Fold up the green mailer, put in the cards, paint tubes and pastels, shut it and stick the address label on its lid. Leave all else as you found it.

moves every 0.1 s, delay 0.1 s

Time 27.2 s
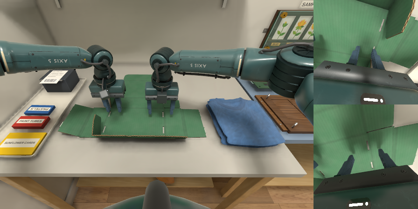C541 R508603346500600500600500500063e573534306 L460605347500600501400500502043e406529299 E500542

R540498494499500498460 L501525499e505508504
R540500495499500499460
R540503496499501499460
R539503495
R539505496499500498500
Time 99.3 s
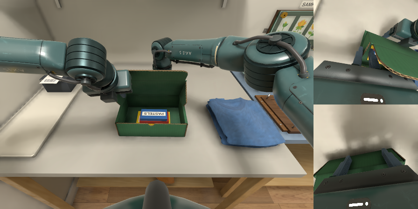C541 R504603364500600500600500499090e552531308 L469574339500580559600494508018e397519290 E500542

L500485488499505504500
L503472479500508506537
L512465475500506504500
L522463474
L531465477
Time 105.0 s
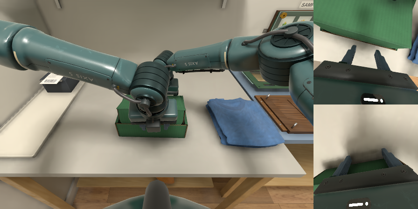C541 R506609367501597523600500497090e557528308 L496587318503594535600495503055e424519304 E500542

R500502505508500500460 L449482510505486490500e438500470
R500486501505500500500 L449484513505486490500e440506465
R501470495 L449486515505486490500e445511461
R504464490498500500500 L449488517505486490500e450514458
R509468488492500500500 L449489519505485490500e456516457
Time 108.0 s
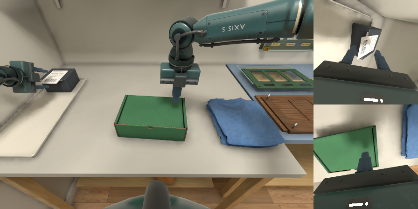C541 R516584340500600500600500497000e576510299 L379586385500558582500418558055e372540266 E500542

hold
hold
L501500500500500500494
L500500500
L500500500500500500494
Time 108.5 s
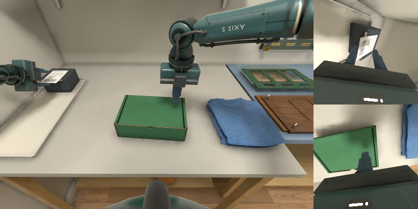C541 R516584340500600500600500497000e576510299 L378585385500557582500418557043e373540267 E500542

hold
L500500501500500500494
L500500501
L500500502501500500494
hold
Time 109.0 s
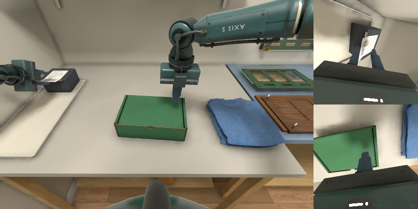C541 R516584341500600500600500497000e576510299 L378585385500558582500418558026e373540266 E500542

L500501502500500500494
hold
L500501503500500500494
hold
L500500500500500500495
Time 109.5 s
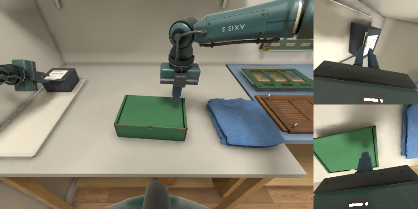C541 R516584340500600500600500497000e576510299 L378586386500558582500418558014e373540267 E500542

L500500499
L500500499500500500497
hold
hold
hold
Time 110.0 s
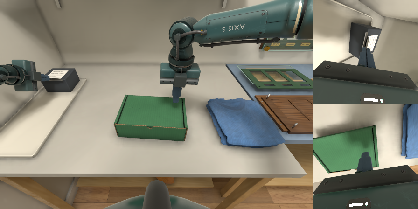C541 R516584340500600500600500497000e576510299 L379585385501558582500418558000e373540267 E500542

hold
hold
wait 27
L500498500
L500489500
L500478501
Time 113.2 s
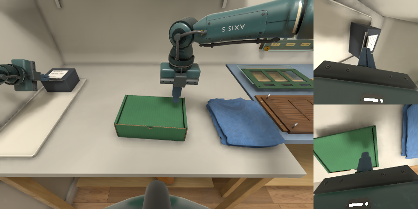C541 R516584340500600500600500497000e576510299 L379583385500558582500418558001e373539266 E500542

L500467500e499490496
L503460498501501500500e498488494
L517464490502509498500e495491488
L533474481503517496500e492499482
L543483476504521496500
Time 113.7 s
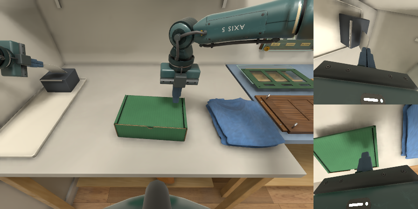C541 R516584340500600500600500497000e576510299 L386566381513555582505417555000e370535261 E500542

L548489475504522496500
L550495476504522496500
L551498476504522495500
L550499477504522495500
L550500477503522496500
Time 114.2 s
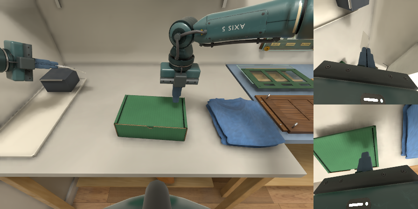C541 R516584340500600500600500497000e576510299 L410563369546548575518412545000e368538255 E500542

L550502478503521496500
L551503478504522495500
L550505478504522495500
L550505479504522496500
L551506480504522496500e507505519
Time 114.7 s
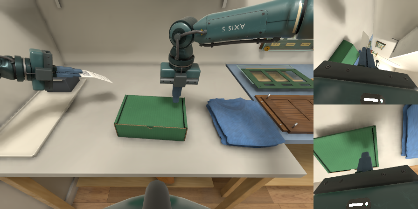C541 R516584340500600500600500497000e576510299 L440564356578538550527408528000e369543258 E500542

L551507481504522495500
L550508482504521496500
L550510483504521496500
L551510484504521496500
L550512486503521496500
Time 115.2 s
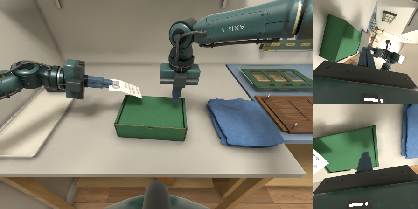C541 R516584340500600500600500497000e576510299 L468569346594528517527404509000e377549273 E500542

L550515488503521496500
L547515491504520496500
L529510495503512497500
L510503498501504499500
hold
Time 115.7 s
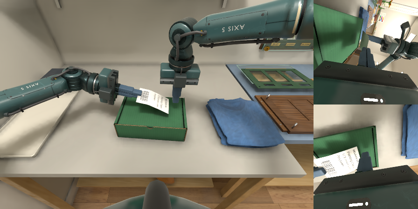C541 R516584340500600500600500497000e576510299 L487575342597522491522403498000e389557286 E500542

hold
L495519501
R497502499500501500500 L490535501e501512498
R478511496500503500500 L492532500
R462520493500505500500 L498518500
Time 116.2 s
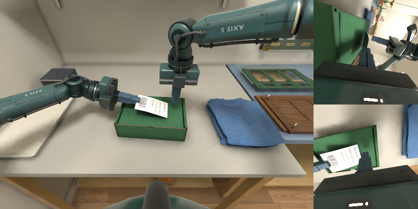C541 R515585340500600500600500496000e576510299 L484584342597523492523403498000e389559285 E500542

R471525495500504500500 L500508500
R490525498
R500516500
L500500500500500500512
L500500500
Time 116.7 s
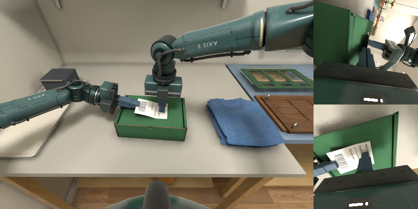C541 R505593339500600501600500491000e567514303 L484587342597523492523403497001e389561286 E500542

L498498501
L488496502
R501507500 L476494503499500500540
R501500500 L466487502499500500540
R498494500 L461481501500500500539
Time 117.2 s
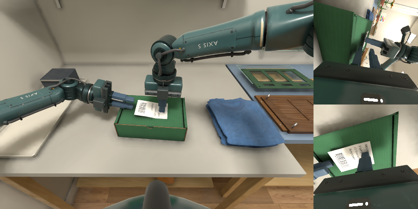C541 R505593339500600501600500491000e567514303 L477585343597523492523403498025e388560284 E500542

R482492501 L459478498
R468496502 L458478495
R476507502 L458479495
R492514501 L459479494
R500510500 L460479493
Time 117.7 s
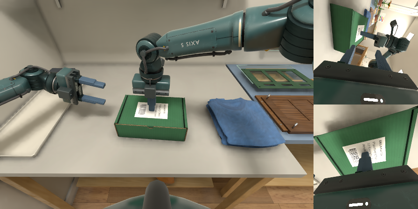C541 R495593339500600500600500492000e559515304 L454573341597523492522403498060e379554275 E500542

R501508500 L462481493
L476489496
R501507500
R501500500
R498494500
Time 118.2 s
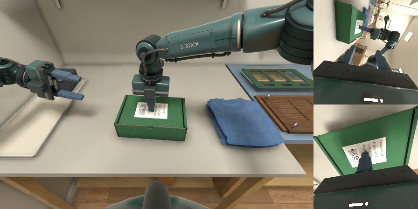C541 R495593339500600501600500492000e558515304 L442566338597523492522403498060e374551269 E500542

R482492502
R468496503
R476508501
R492514501
R500510501
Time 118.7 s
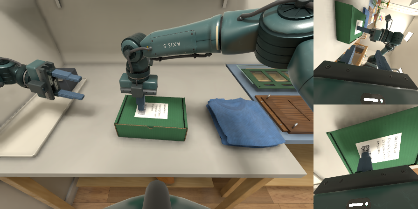C541 R486593340500600500600500492000e550518304 L442567338597522492522403498060e375551269 E500542

hold
hold
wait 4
L499501502
hold
hold
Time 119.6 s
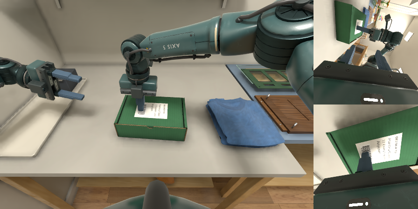C541 R486593340500600501600500491000e549518305 L442567338597523492522403498060e375551269 E500542

hold
R501493500
R503479500499500500540
R515467497500500500540
R529466493500500500540e530474491
R539470491500500500540
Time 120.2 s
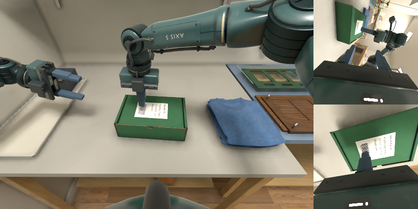C541 R489585339500600500600500491000e553514303 L442567338597522492522403498060e375551269 E500542

R543477489499500500540
R545481487499500500540
R545484486500500500540
R546487485500500500540
R547490484499500500537
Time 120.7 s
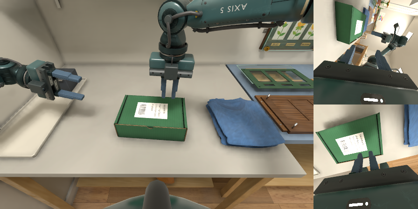C541 R514572332500600501600500491027e581503294 L441567338597522492522403498060e375551269 E500542

R547492484
R543493486e537497476
R527496491
R509499497500500499500
hold
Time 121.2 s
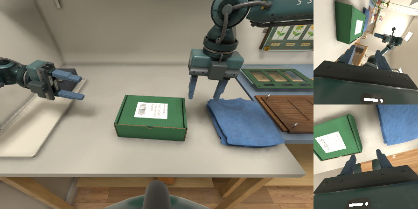C541 R534568326499600500600501491060e597502285 L441567338597523492522403498060e375551269 E500542

hold
hold
hold
hold
hold
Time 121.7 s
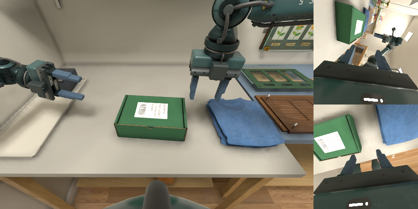C541 R534568326500600500600500491060e596502285 L441567338597523492522403498060e375551269 E500542

hold
hold
hold
hold
hold
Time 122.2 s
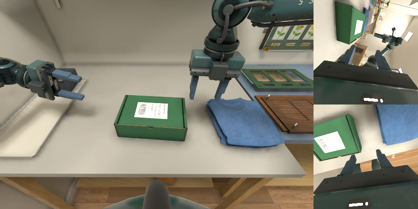C541 R534568326500600500600500491060e596502285 L441567338597523492522403498060e375551269 E500542

done
